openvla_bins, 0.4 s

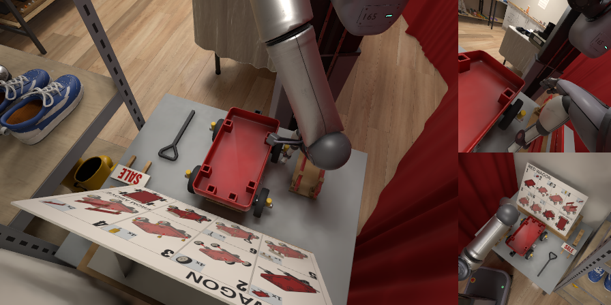R 146 -32 647, -25 34 91, 36 -84 41, 81, tips 13 -27 93, 18 106 93, 3 106 95, -11 105 93. Base. Camera 653, 0 -51 -86

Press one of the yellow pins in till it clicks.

101 131 111 118 161 169 255 128 130 129 128 125 130 128 127 129 128 127 129 128 128 128
